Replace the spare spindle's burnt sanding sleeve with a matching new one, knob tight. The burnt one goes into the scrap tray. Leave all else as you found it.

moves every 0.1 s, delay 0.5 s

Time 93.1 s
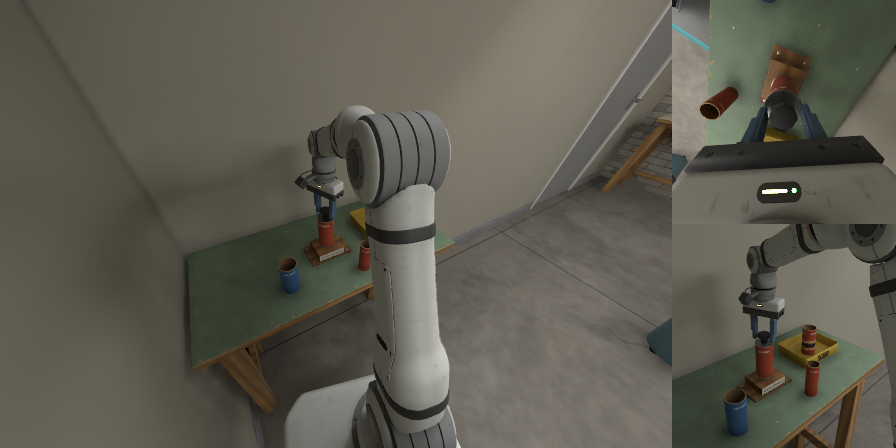C540 R492613398500600500410500545047e518527313

R500499500500507500460
R500500500500529500500
R500500500500547500462
R499500500500556500500
R499500500500558500500
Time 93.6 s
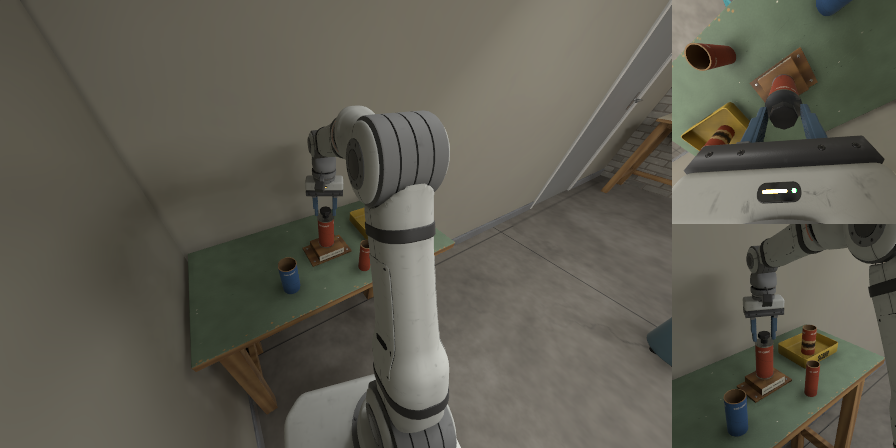C540 R493613398500600500400500500046e518527313

R499500500500559501500
R499500500500559501500
R499500500500559501500
R499500500500559501500
R499500500500558500500
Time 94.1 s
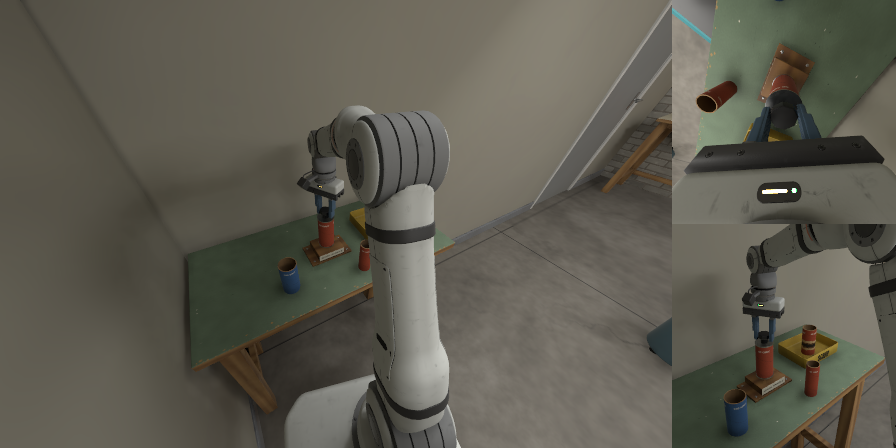C540 R493613398500600500428500570037e518527313

R499500500500558500500
R499500501500559500500
R499500501501559501500
R499500501501558501500
R499500501500558501500
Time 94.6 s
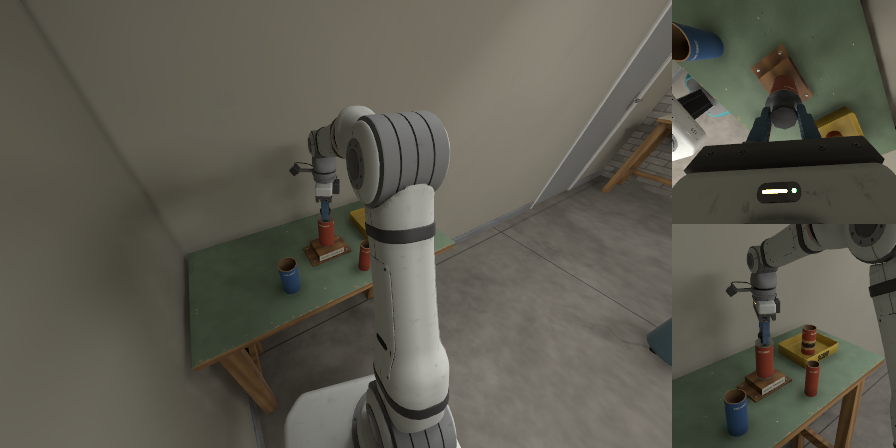C540 R493613398500600500524500597037e518527313

R499500501500559500500
R499500501500559501500
R500500501500559501500
R500500501500559501500
R500500501500558501500
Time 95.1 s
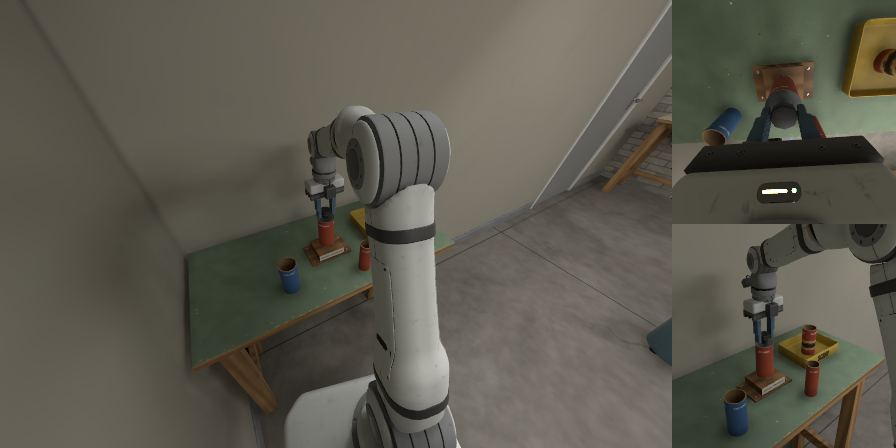C540 R493613398500600500596500528037e518527313

R500500501501558501500
R500500501501559501500
R500500501501559501500
R500500501501559501500
R500500501501558500500
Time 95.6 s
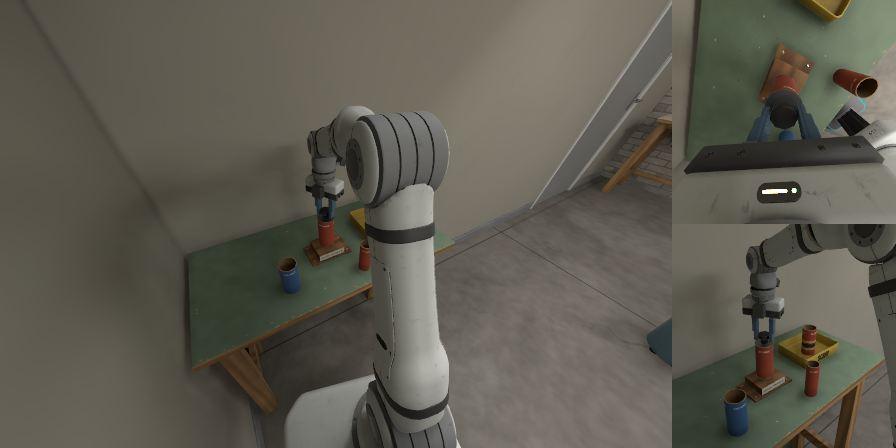C540 R493613398500600499572499431037e518527313

R500500500501558500500
R500500500501557500500
R500500500501550500500
R500500500501540500500
R500500500500523500500
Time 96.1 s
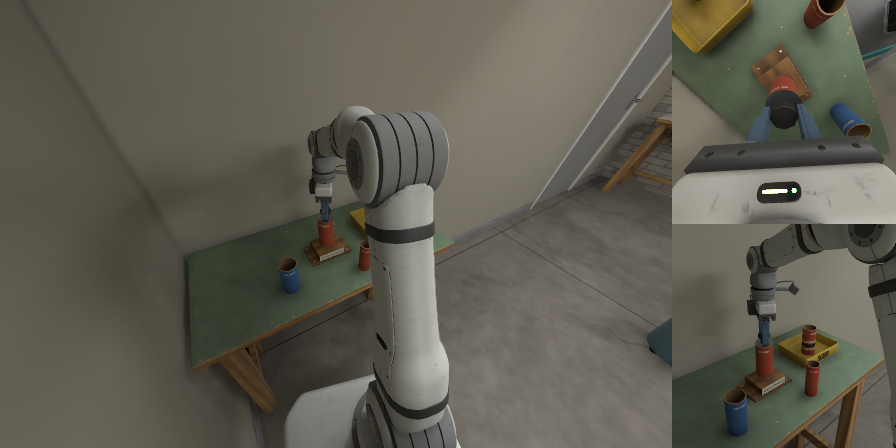C540 R492613398500600499477499403037e518527313

R500500500500509500500
hold
hold
R500500500500494500510
R500500500500487500500
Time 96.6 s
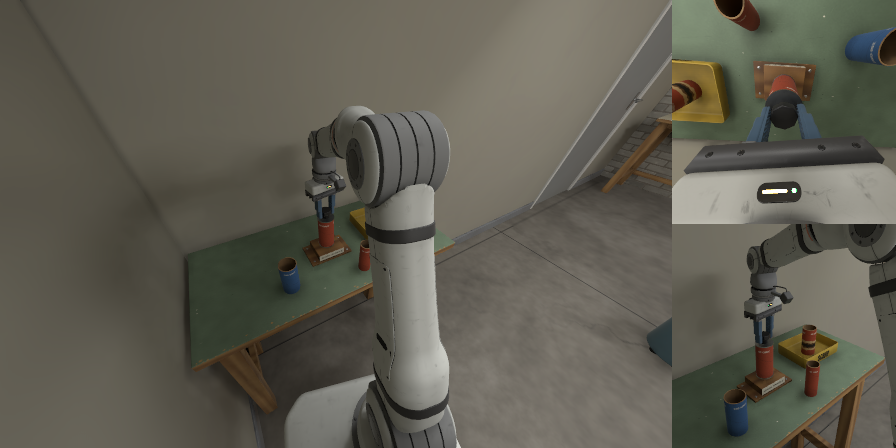C540 R493613398500600500415500447037e518527313

R500500500500477500500
R500500500500467500500
R500500500500455499500
R500500500501447499500
R500500500500443500500
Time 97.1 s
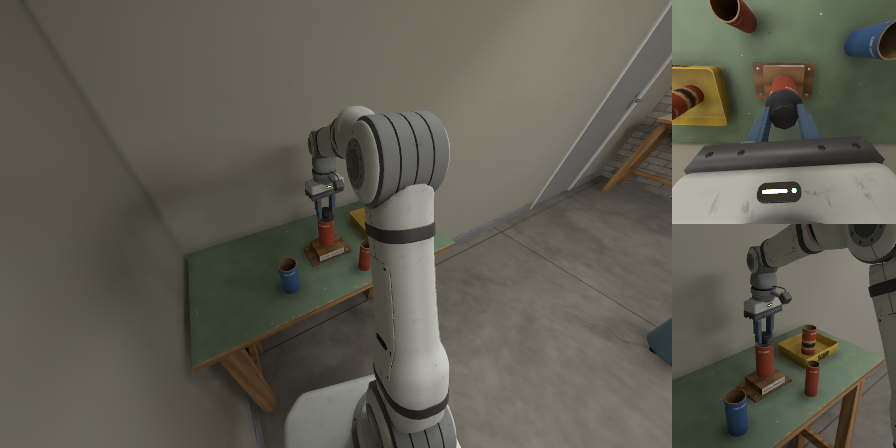C540 R493613398500600500419500441040e518527313

R500499499500442500500
R500499500500441500500
R500500500500441500500
R500500500500442499500
R500500500500442499500
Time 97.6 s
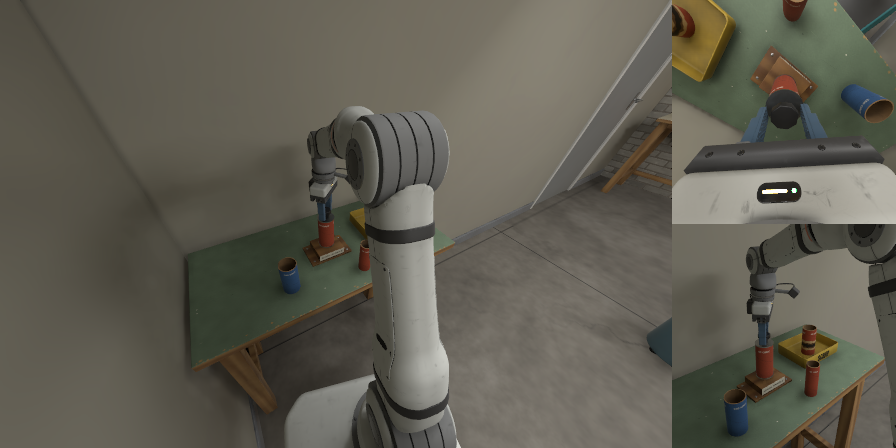C540 R492613398500600500486500401047e518527313

R500499499500441500500
R500500500500441500500
R500500500500442500500
R500500500500442499500
R500500500500442499500
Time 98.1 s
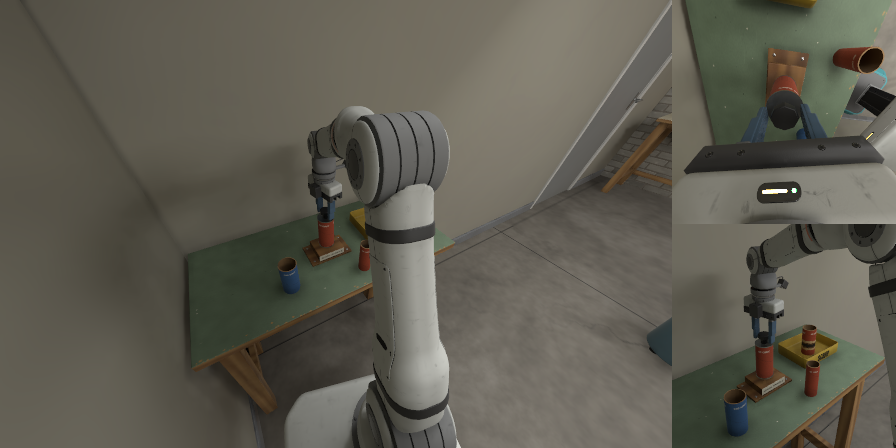C540 R492613398500600500579500438047e518527313

R500500500500443500500
R500500500500450500500
R501499500500459500500
R500499500500471500500
R500500500500482500460
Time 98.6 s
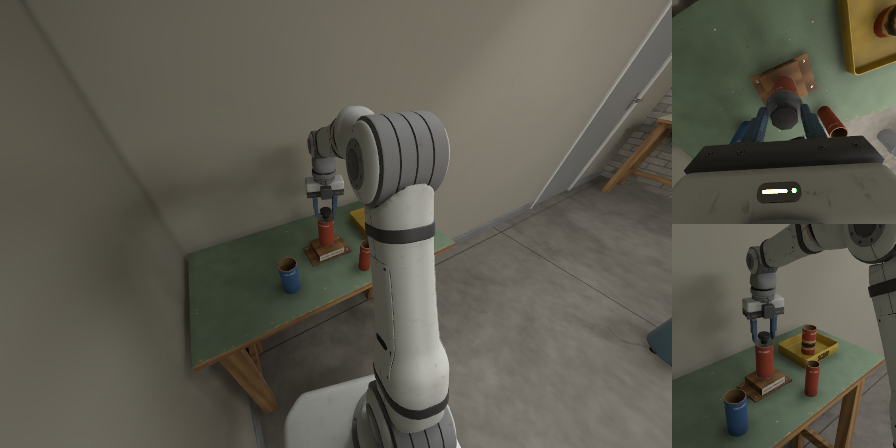C540 R492613398500600500593500537047e518527313

R500500500500495500460
R500500499500507500460
R500500500500528500463
R500500500500547500500
R500500500500557500500
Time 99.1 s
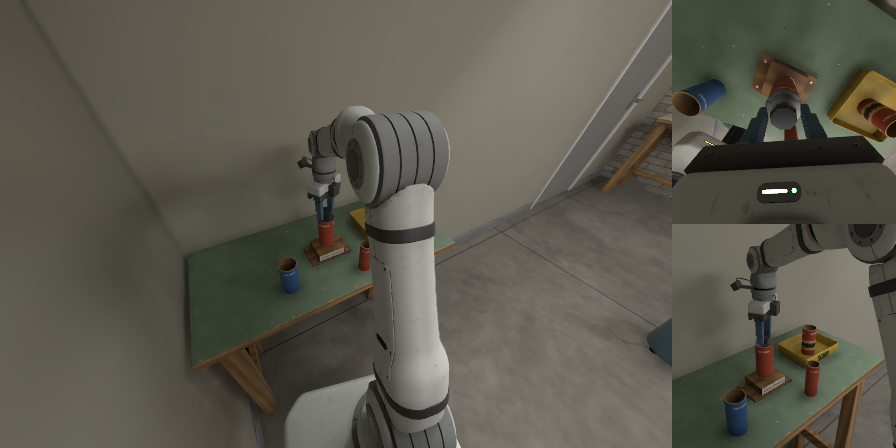C540 R492613398500600500552500586044e518527313

R500500500500559500500
R500500500500559500500
R500500500500558500500
R500500500500558500500
R499500500500559501500
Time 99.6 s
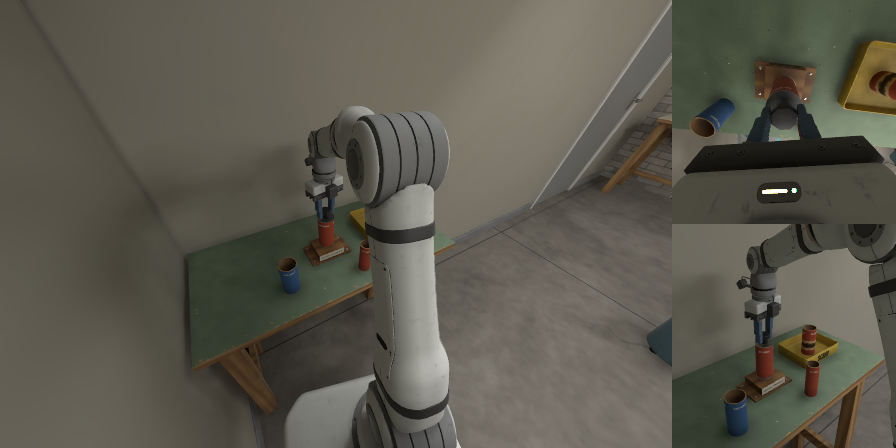C540 R492613398500600500589500545037e518527313

R499500500500559501500
R499500500500558501500
R499500500500557501500
R499500500500553501500
R499500500501543501500
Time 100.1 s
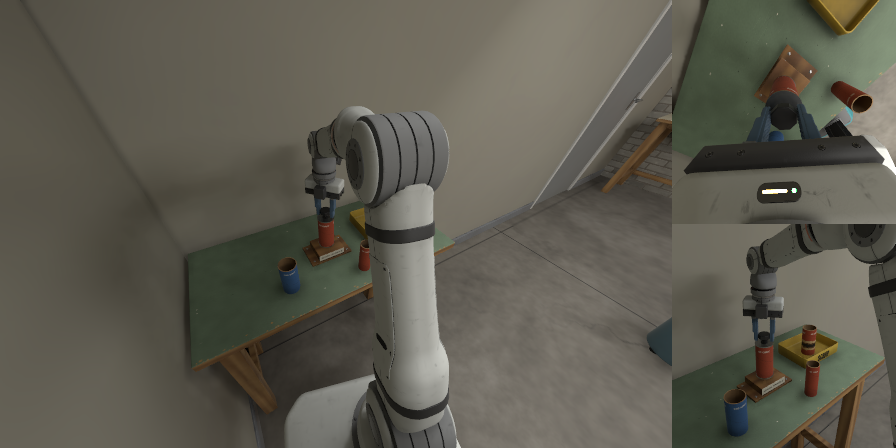C540 R493613398500600500584500446037e518527313

R499499500501531500500
R499499500501523500500
R499499501500520500500
R500499501500517501500
R500500500500515501500
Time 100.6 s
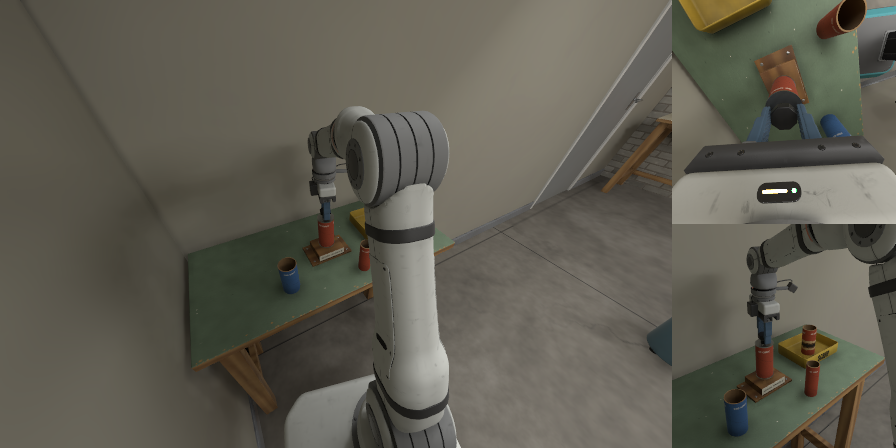C540 R493613398500600500506500400037e518527313

R500500500500513500500
R500500500500511500500
R500500500500507500500
R501500500500504500500
hold
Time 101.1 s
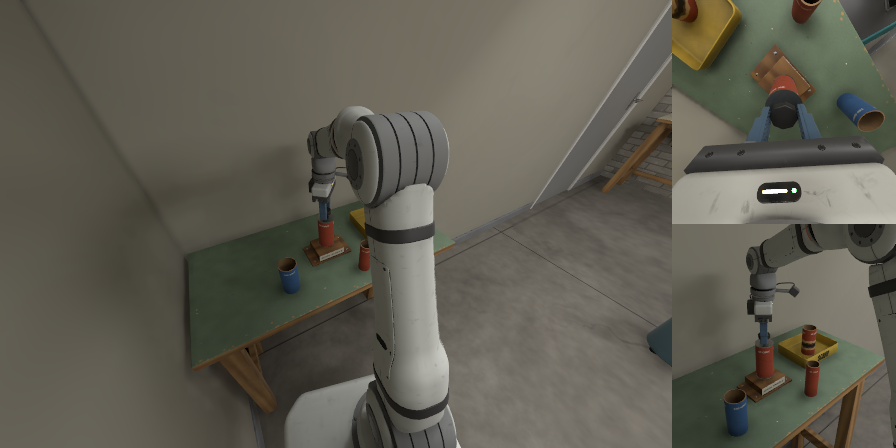C540 R492613398500600500472500404037e518527313

hold
R500500500500501500513
hold
hold
R500500500500501500500
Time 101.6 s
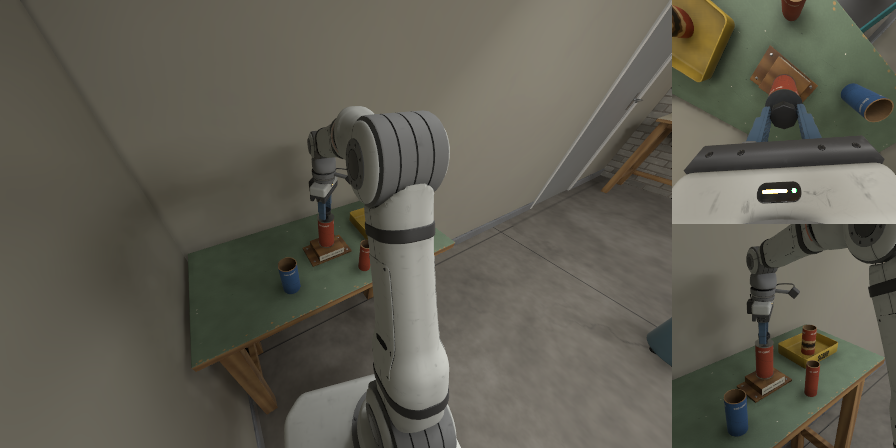C540 R492613398500600500465500406037e518527313

hold
hold
R500495500500500500540
R500488500
R500479500
R501470499
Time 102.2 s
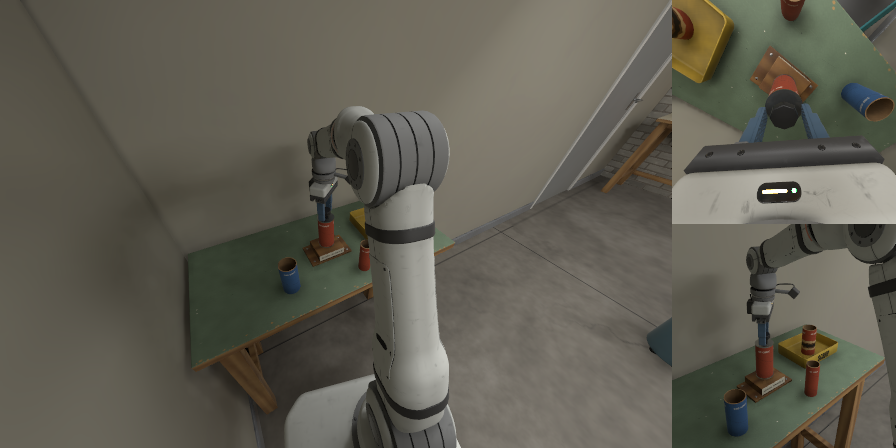C540 R492613398500600500464500407050e518527313

R500464500
R500462500
R500467500
R500475500
R500484500
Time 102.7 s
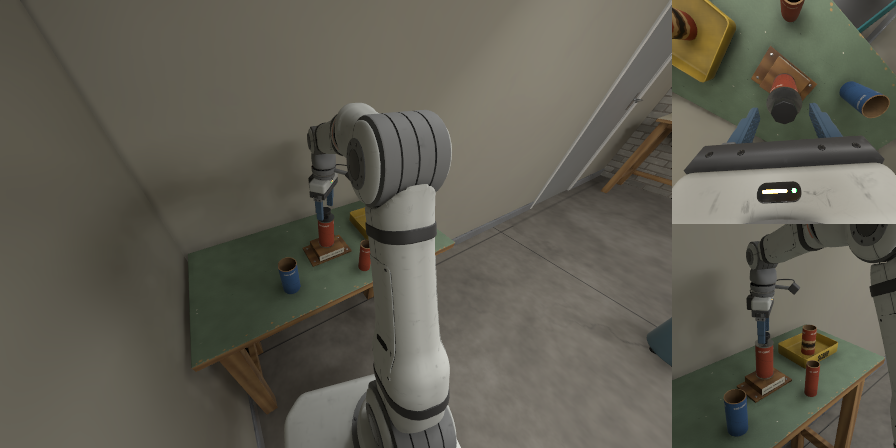C540 R492607398500600500464500407081e518526311

R500493500
R500498500
hold
hold
hold
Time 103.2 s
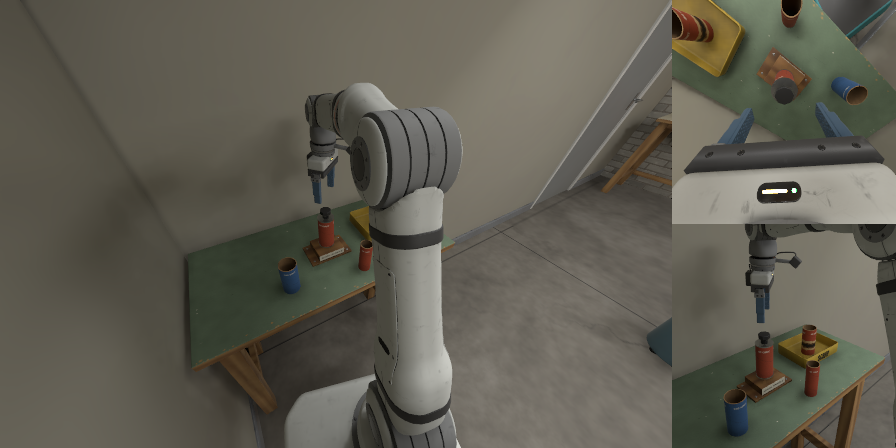C540 R492591398500600500464500407090e519525309

hold
hold
hold
hold
hold
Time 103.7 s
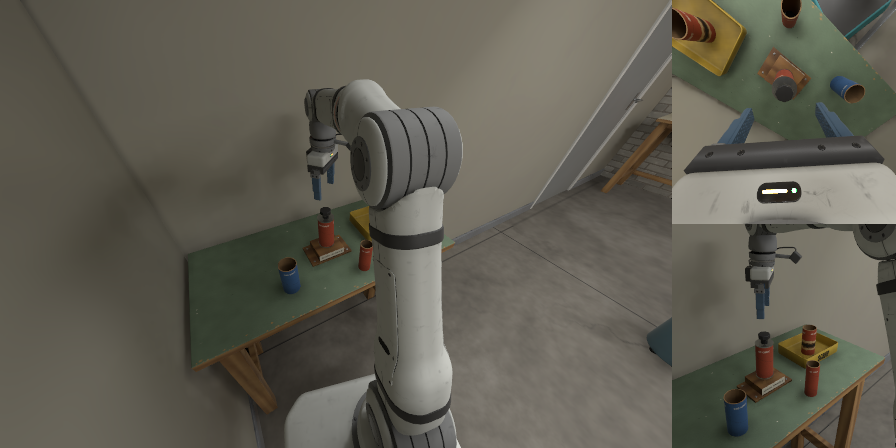C540 R492590398500600500464500407090e519525309

hold
hold
hold
hold
hold
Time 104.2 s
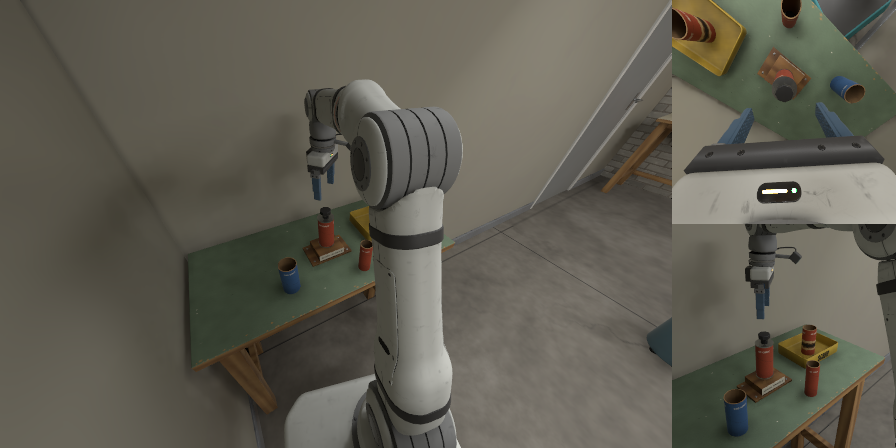C540 R492590398500600500464500407090e519525309

done
